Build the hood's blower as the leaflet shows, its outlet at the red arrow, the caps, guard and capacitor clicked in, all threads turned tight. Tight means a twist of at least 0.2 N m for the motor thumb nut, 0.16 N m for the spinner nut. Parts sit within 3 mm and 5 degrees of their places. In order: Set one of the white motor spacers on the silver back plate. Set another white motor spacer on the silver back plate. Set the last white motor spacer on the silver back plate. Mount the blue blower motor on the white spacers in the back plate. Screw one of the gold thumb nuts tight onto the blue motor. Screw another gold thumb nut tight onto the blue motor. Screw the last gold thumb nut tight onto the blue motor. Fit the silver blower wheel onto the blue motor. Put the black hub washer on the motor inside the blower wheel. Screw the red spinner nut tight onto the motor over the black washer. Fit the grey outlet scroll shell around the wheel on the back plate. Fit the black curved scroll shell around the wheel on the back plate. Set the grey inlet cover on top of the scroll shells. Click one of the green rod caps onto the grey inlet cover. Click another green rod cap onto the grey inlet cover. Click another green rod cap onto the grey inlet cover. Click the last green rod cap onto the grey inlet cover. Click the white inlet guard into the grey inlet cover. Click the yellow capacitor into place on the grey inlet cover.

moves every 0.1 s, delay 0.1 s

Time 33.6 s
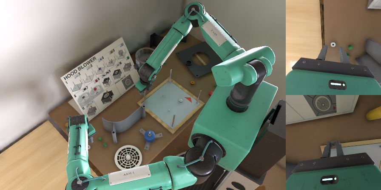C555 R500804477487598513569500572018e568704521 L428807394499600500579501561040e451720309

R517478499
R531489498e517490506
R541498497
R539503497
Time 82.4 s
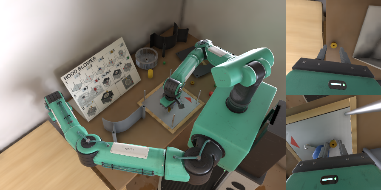C555 R537811448500600501439501420034e590766522 L395807426499600500578500563044e450732352

R500499500500446500500e493481506
R501499500500447500500
R501499499500446500500
R501500499500446500500
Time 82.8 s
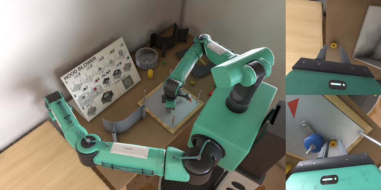C555 R537811448501600501506501400034e587760524 L395807426499600500578500563044e450732352

R501499500500446501500e494481504
R501499500500446501500
R501499500500446500500
R501499499500446499500
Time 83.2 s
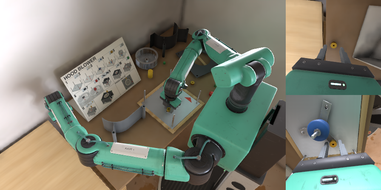C555 R537812448500600501578501437034e585753526 L395807426499600500578500563044e450732352

R501499499500446500500
R501500500500446500500
R501500500500446500500e494483502
R500499500500447500500
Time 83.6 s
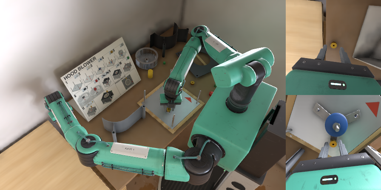C555 R537812448500600501599500514034e583747527 L395807426499600500578500563044e450732352

R500499499500446500500
R501499499500446500500
R501499500500446500500
R501499499500446500500e494484500
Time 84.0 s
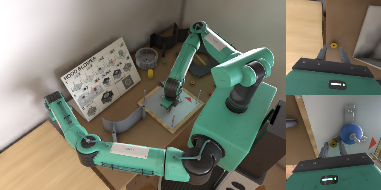C555 R537812448500600501557500582034e580740527 L395807426499600500578500563044e450732352

R501499499500446500500
R501499500500447500500
R501500500500447500500
R501500500501446500500e492484498
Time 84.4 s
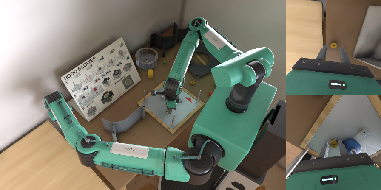C555 R537812448500600500480500598034e578734527 L395807426499600500578500563044e450732352

R501499499501458500466
R501499499500480500500
hold
hold
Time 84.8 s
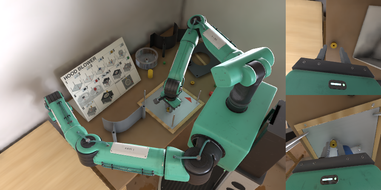C555 R536812448500600501436499577024e575729527 L395807426499600500578500563044e450732352

R501499499500512500500
R501499499500533500500
R501499499500547500500
R501499499500552500500
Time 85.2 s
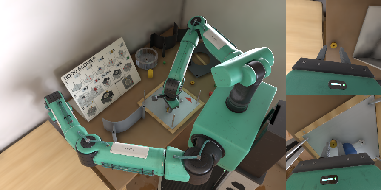C555 R536812448500600501463499593024e576731527 L395807426499600500578500563044e450732352

R501499499500553500500e506513502
R501499499500552501500
R501499499500552501500
R501499499499552500500
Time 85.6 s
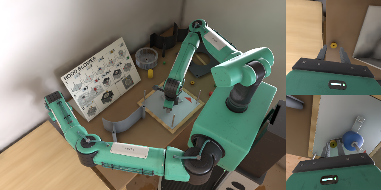C555 R536812448500600501548499587023e579739527 L395807426499600500578500563044e450732352

R501499499499552500500
R501499498500552500500e505512501
R501499498500552501500
R501499498500552501500
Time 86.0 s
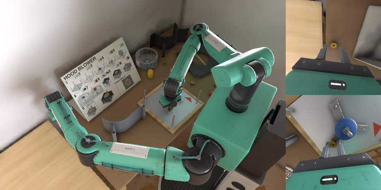C555 R537812448500600501593499536023e581743527 L395807426499600500578500563044e450732352

R501499498499552500500
R500499498499552500500
R500499498499552501500e506513498
R500499498500551501500
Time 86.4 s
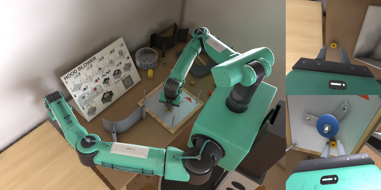C555 R537812448500600501587500450023e584751526 L395807426499600500578500563044e450732352

R500499498500551501500
R500499499500552501500
R500499499499552501500
R500498499500552501500e505513497
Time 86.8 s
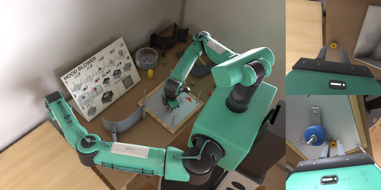C555 R537812448501600501536501407023e586756525 L395807426499600500578500563044e450732352

R500498499500552500500
R499498499500551500500
R499498499500551501500
R499498499500552501500
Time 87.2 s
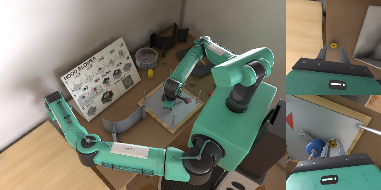C555 R537812448501600501460501408023e588763523 L395807426499600500578500563044e450732352

R500498499500552501500e506514495
R500498499500552501500
R500498500500552500500
R500498500499552500500
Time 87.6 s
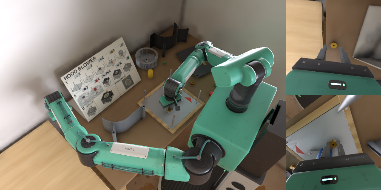C555 R537812448500600501404501473023e592772520 L395807426499600500578500563044e450732352

R500498500499539501500
R500498499500519501500
hold
hold
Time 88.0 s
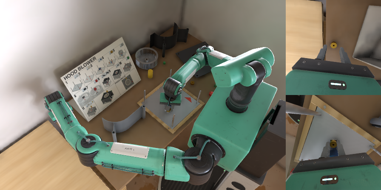C555 R537812448500600500400500510023e593776518 L395807426499600500578500563044e450732352

R500498499500499500510
hold
R501499500500496500500
R502500500500478500500
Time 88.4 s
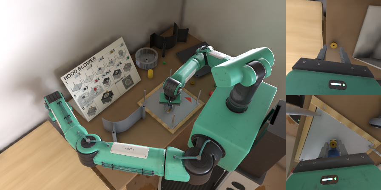C555 R536812448500600500400500507033e593775518 L395807426499600500578500563044e450732352

R501500500500458500500e494483509
R500499499500449501500
R501499499500447501500
R501499500501447500500
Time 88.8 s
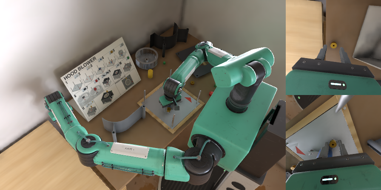C555 R536812448500600500420500440033e591768521 L395807426499600500578500563044e450732352

R501499500501447500500
R501499499500447500500e494481507
R501499500500448500500
R501499500500448500500
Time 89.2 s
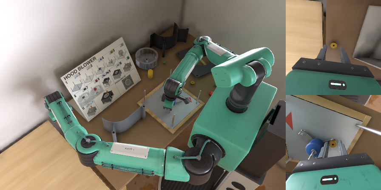C555 R536812448500600501478501402033e588763523 L395807426499600500578500563044e450732352

R501500499500447500500
R501499500500447500500
R501499500500447500500
R501499500500447500500e494482504
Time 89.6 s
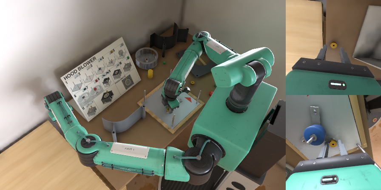C555 R537812448500600501555501416033e586756525 L395807426499600500578500563044e450732352

R501500499500447500500
R501499499500447500500
R501499499500448500500
R501499500500448500500
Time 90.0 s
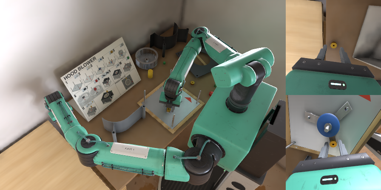C555 R537812448500600501600500492033e583748527 L395807426499600500578500563044e450732352

R501499500500447500500e494483501
R501499499500447500500
R500500499500447500500
R501500500500447500500
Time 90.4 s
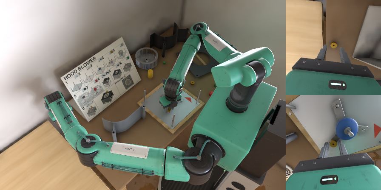C555 R537812448500600500575500566033e580741527 L395807426499600500578500563044e450732352

R501499500500447500500
R501499499501447500500e492483500
R500499499501447500500
R501499500500447500500
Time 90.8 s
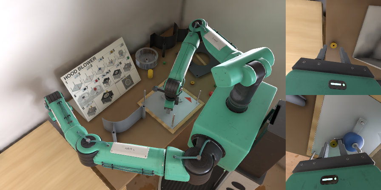C555 R537812448500600501514499599033e578736527 L395807426499600500578500563044e450732352

R501500500500451500467
R501499500500470500500
hold
hold
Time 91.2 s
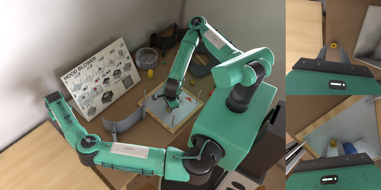C555 R536812448500600500458499591023e576731527 L395807426499600500578500563044e450732352

R501499499500504500500
R501499499500522500500
R501499499500541500500
R501499499500550500500e504510501
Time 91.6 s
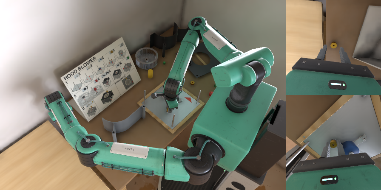C555 R536812448500600501489499599023e577734527 L395807426499600500578500563044e450732352

R501499499500552500500
R501499499500552500500
R501499499500552500500
R501499499500552500500
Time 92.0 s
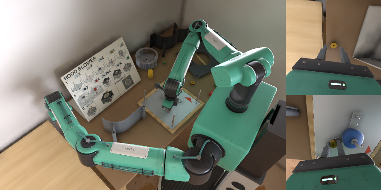C555 R537812448500600501555499584023e579738527 L395807426499600500578500563044e450732352

R501499499500551500500
R501498498500551500500
R501498498499552500500e505512499
R501498498499552500500
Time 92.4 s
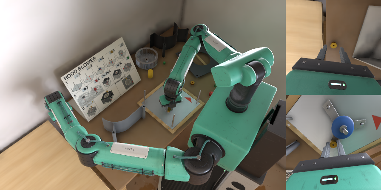C555 R537812448500600501599500511023e582746527 L395807426499600500578500563044e450732352

R500498498500552500500
R500498498500551501500
R500498498500551501500
R500498499499551501500
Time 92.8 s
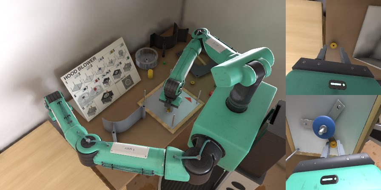C555 R537812448501600501584500445023e584751526 L395807426499600500578500563044e450732352

R500498499499552501500e507512498
R500498499500552501500
R500498499500552500500
R500498499500552500500
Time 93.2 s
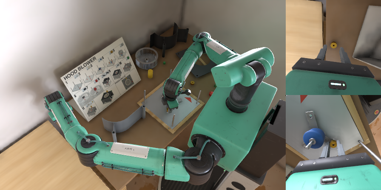C555 R537812448500600501511501401023e587759525 L395807426499600500578500563044e450732352

R500498499500551500500
R500498499500552500500e505513496
R500498499500552501500
R500498499500552501500
